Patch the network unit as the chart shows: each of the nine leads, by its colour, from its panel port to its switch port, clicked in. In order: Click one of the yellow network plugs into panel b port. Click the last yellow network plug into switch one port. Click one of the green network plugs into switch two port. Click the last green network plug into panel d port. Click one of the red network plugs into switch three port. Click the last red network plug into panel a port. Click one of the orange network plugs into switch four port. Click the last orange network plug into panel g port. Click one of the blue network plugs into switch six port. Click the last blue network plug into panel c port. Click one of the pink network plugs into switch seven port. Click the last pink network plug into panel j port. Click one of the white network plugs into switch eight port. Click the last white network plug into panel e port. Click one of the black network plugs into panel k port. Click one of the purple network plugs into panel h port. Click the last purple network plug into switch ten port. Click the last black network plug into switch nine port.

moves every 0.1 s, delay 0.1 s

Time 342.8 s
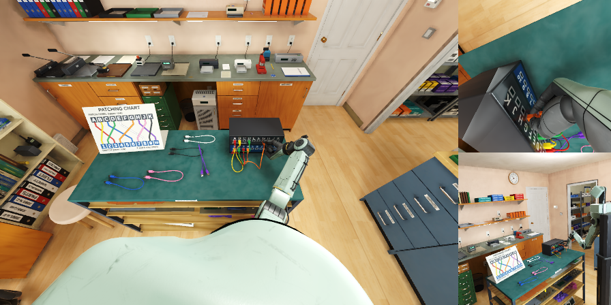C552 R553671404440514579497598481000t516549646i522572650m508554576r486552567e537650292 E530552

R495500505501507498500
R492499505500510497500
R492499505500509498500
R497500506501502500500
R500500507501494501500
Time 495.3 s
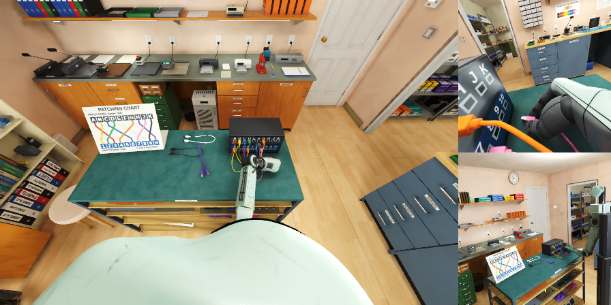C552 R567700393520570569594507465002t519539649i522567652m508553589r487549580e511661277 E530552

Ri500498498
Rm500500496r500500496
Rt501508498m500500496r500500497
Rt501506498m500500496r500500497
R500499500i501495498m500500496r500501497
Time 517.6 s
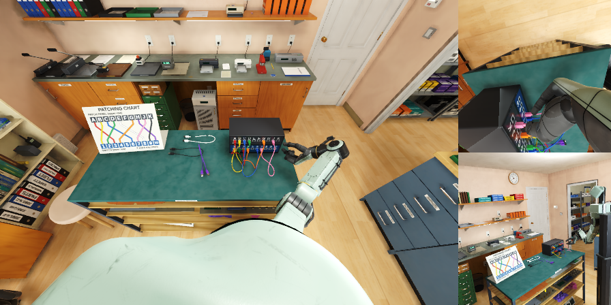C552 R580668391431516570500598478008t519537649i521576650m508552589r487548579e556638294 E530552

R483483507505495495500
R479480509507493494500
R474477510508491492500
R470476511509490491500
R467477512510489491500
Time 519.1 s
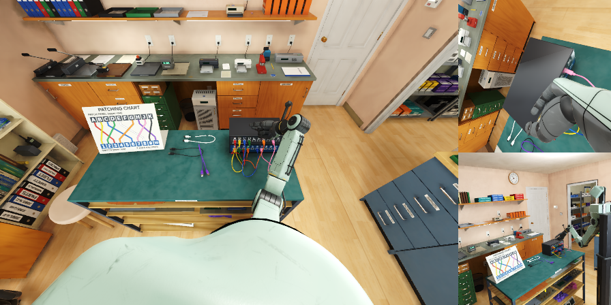C552 R531642407412525539541582540008t519537649i521576650m508552589r487548579e534644301 E530552

R464493512513492491500
R465493512513492491500
R465494511512492492500
R465493512513492492500
R465493512513492492500
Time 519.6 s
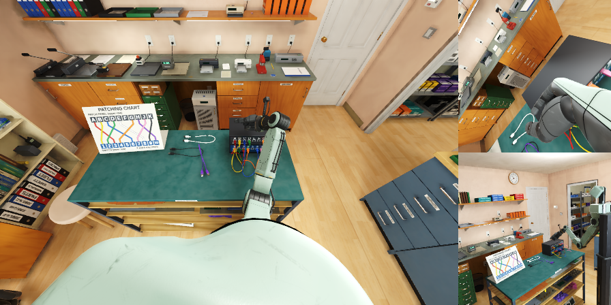C552 R511639414410532531544562565008t519537649i521576650m508552589r487548579e525646302 E530552

R464492511513492492500
R463492511513491491500
R464492511513492491500
R465492511513492492500
R464493510513492492500
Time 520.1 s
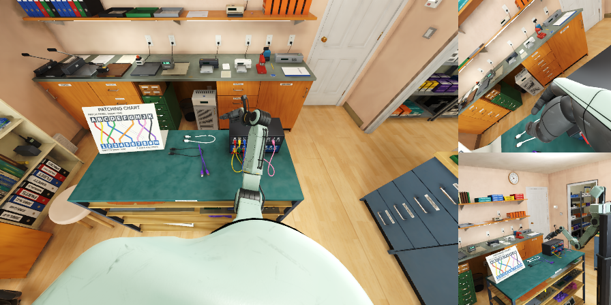C552 R491635420412540525540536584008t519537649i521576650m508552589r487548579e517646304 E530552

R463493510513492492500
R463493510513493492500
R464492510513493492500
R464493510513492491500
R463493510514492491500
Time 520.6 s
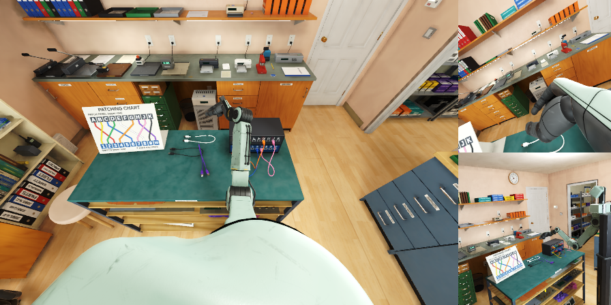C552 R470631426416549522529507595008t519537649i521576650m508552589r487548579e509645307 E530552

R463493509514493492500
R463493508513493492500
R464493508513493492500
R465493508513494493500
R470495507511495494500
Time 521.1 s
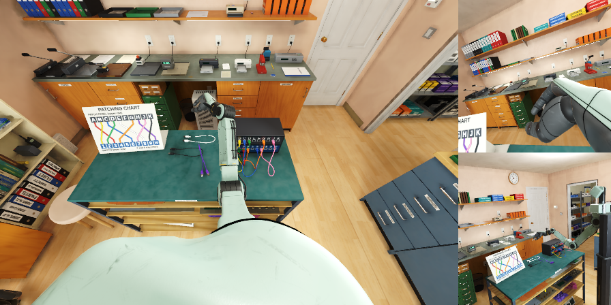C552 R450627431421557524513478597008t519537649i521576650m508552589r487548579e500641311 E530552

R475495505509496494500
R481496503507497495500
R487498502505497497500
R494499502
R499500501501500500500
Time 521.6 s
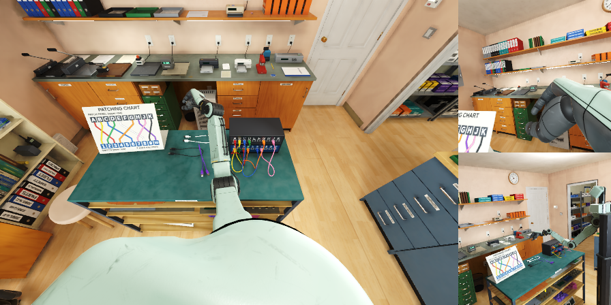C552 R437626434425561527502462593008t519537649i521576650m508552589r487548579e495638313 E530552

hold
R500499499
R500500499
R500505500e500505500
R500513500e500513500
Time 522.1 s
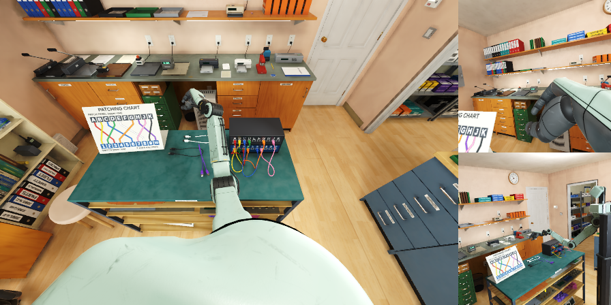C552 R437626434425561527502462592008t519537649i521576650m508552589r487548579e495638313 E530552

R500520500e500519500
R500524500e500521499
R500524500e500521499
R500521500e500520500
R500518500e500519500
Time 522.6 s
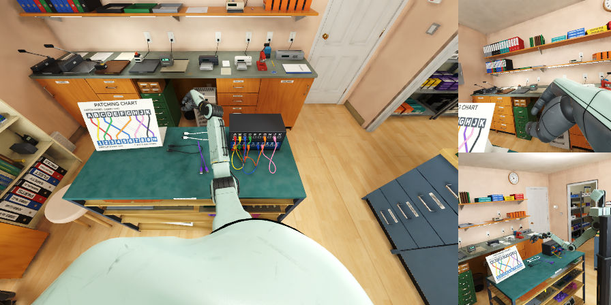C552 R437627434425561527502462592008t519537649i521576650m508552589r487548579e495639313 E530552

R500515500e500518501
R500508500e500514502
hold
hold
hold
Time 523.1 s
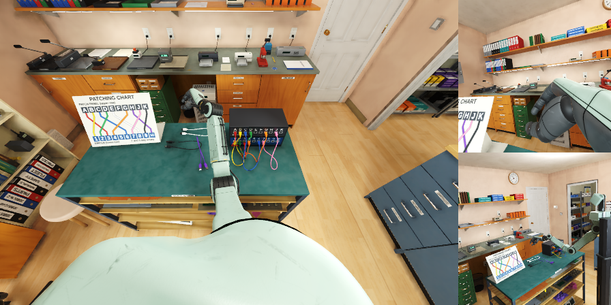C552 R437625434425561527503462592008t519537649i521576650m508552589r487548579e494638313 E530552

hold
R500509501498500500500
R500518501496500499500
R500526502493500499500
R500533502491499499500
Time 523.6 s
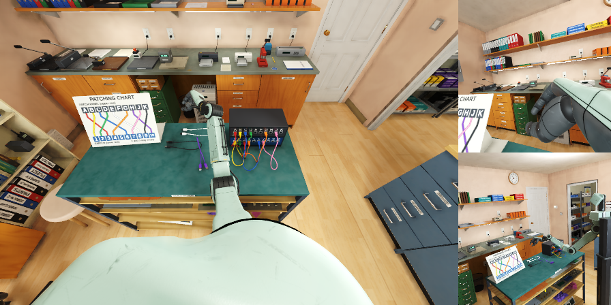C552 R437629434426562525502464593008t519537649i521576650m508552589r487548579e494638313 E530552

R501540502490499498500
R501546503489500498500
R501548502488501498500
R501547501488501498500
R500541501489500498500
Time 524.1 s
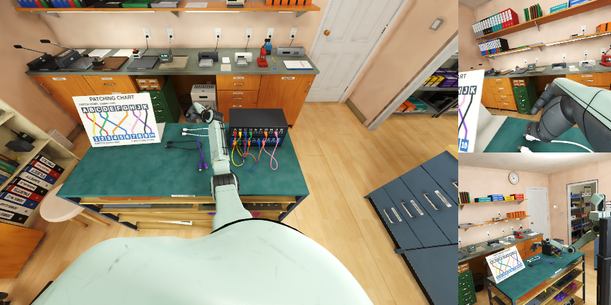C552 R437652435427567511501484599008t519537649i521576650m508552589r487548579e495636315 E530552

R500534500491500498500
R501526499494501498500
R501518499496501498500
R500509500
R500503500499500499500
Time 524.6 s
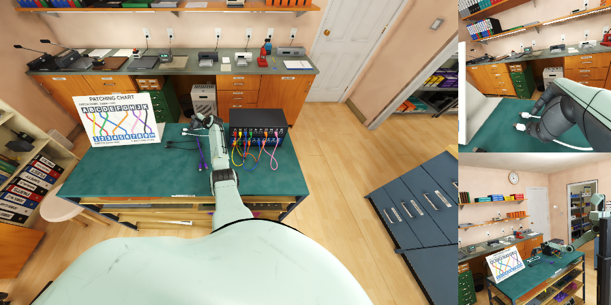C552 R437670435429570501501499600008t519537649i521576650m508552589r487548579e494633318 E530552

hold
R500499500500500500500
R499500500t500498500i500502500
R495504500
R490508501
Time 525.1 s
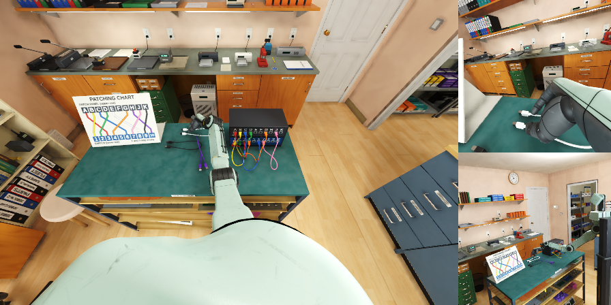C552 R437671435429571501501500600010t519536649i521577650m508552589r487548579e494632319 E530552

R484512502
R481514503500499500500
R482517502
R485518501
R489516501
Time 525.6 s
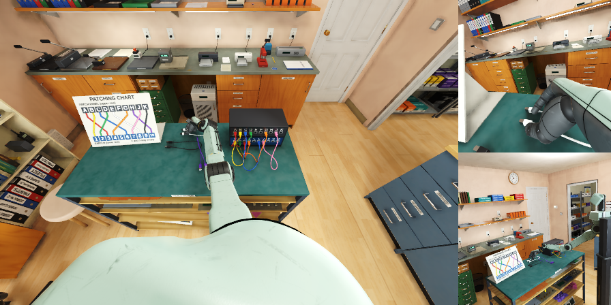C552 R428679436429571499500500600011t519535649i521578650m508552590r487548579e490627322 E530552

R493511501
R497506500
hold
hold
R500501500t499503500i500497500
Rt499505500i500495500
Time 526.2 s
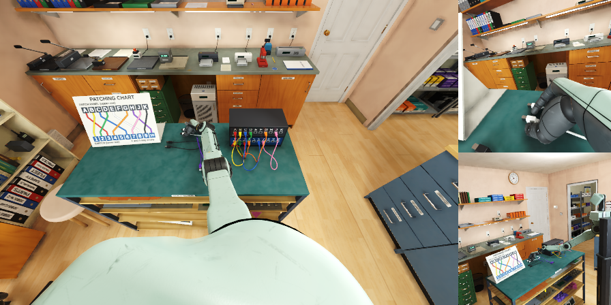C552 R425683436429571500500500600011t520535649i521578650m508552590r487548579e487624325 E530552

Ri500495500
Rt499505500i501495500
Rt499505500i501495500
R500501500t499505500i501495500
Rt498505500i500495500
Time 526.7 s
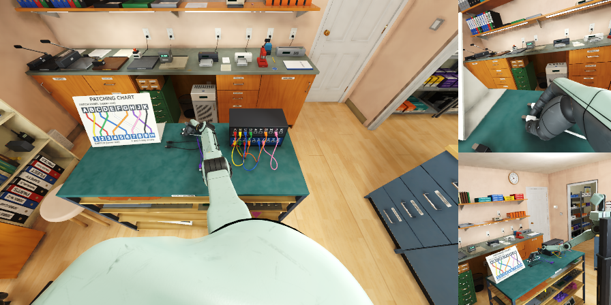C552 R425683436429571500500500600002t521541649i522571650m508552590r487548579e487624325 E530552

Rt499505498i501496498m500500499
Rt499509496i501491496m500500497r500500497
Rt500513495i502487495m500500496r500500496
Ri502488496m500500496
Rm500500496r500500497
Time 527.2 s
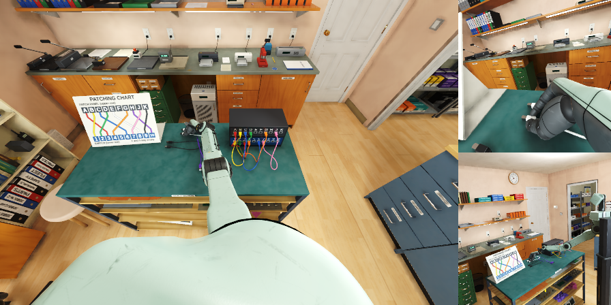C552 R425683436429571500500500600000t521542648i522568650m508552587r487549577e487624325 E530552

Rm500500496r500500497
Rm500500496r500500497
Rm500500496r500501497
R500494500m500500496r500501497
R500482500
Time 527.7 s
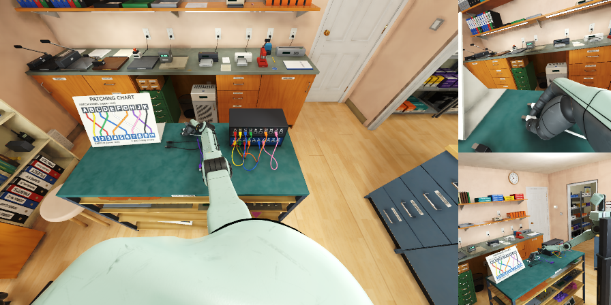C552 R425683436429571500500500600000t521542648i522568650m508553580r487549572e487624325 E530552

R500469501499500502500t500508498i501492498m500501497r500501497
R501460501496500505500t501507498i501494498
R503455503493501507500t501508498i501492497m500501498r500501498
R504453504490502510500t501509497i501490496r500502499
R504451504489502512500t501511497
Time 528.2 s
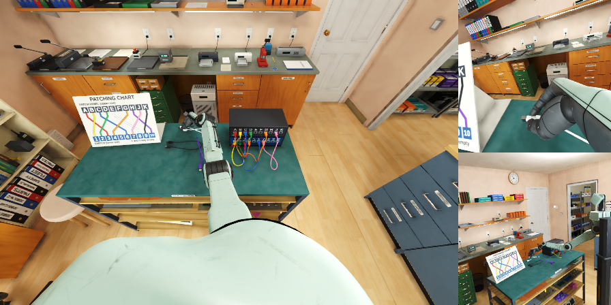C552 R425666437425566497501506600000t520542648i522569650m508554576r487550568e489625324 E530552

R504451503489502512500t501512496i502488496
R504450502489502511500
R504451502489502511500
R504451502489501511500
R504451501489501511500
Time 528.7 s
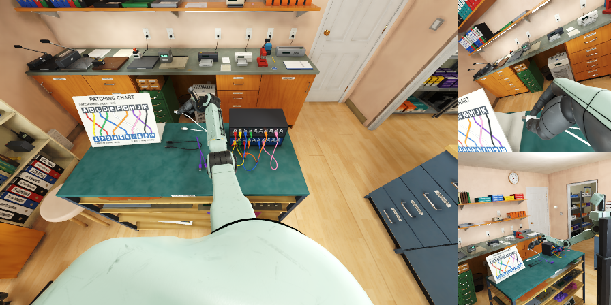C552 R427638438412547489503527596000t520543648i522569650m508554576r487552567e492618329 E530552

R504451500489502511500
R504452499489502511500
R504451499490502511500
R504451500490502510500
R504452500489502510500t502507498i501492497
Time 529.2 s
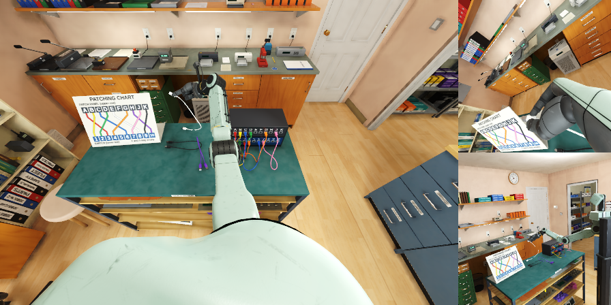C552 R429610438404525486499546589000t520543648i522569650m508554576r487552567e495609335 E530552

R504452499489502511500t502506499i501493498
R504452498490502511500t502508498i501492498
R504452498490502510500t501507498i501493498
R504452498489502510500t501505498i501494498m500500501r500499500
R505452498489502511500t501505499i501495499m500500502r500499501
